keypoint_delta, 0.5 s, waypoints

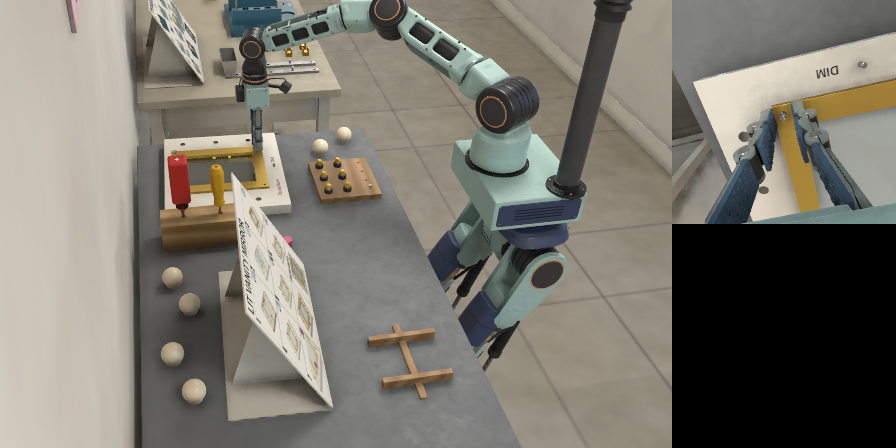R -180 1052 1793, 0 100 0, 22 0 -98, 21. Base. Camera 1109, 2 59 80, 100 -3 0

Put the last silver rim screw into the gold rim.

R519472490500500504502500495 B500500500
